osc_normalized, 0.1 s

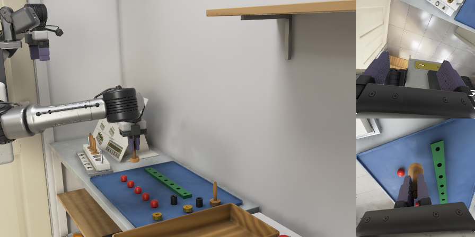R 518 -208 125, 0 -1 -100, 96 -27 0, 11. L 309 140 468, 0 0 -100, 0 -100 0, 94. Base. Camera -292 -1592 596, 58 78 -22, 80 -60 -3

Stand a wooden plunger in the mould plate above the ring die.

[-0.018, 0.150, 0.014, 0.000, 0.000, 0.000, 1.00, 0.000, 0.000, 0.000, 0.000, 0.000, 0.000, -1.00, 0.000, 0.000, 0.000]
